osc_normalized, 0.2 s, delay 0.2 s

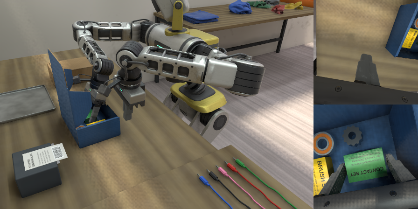R 434 -40 20, 41 0 -91, 0 -100 0, 78. L 393 246 162, 0 -18 -98, 0 -98 18, 0. Base. Camera 680 871 607, -46 -73 -51, -85 53 1

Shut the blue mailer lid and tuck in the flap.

[0.000, 0.001, 0.122, 0.000, 0.000, 0.000, -0.42, 0.106, -0.023, 0.080, 0.030, -0.051, 0.007, 1.00, 0.000, 0.000, 0.000]
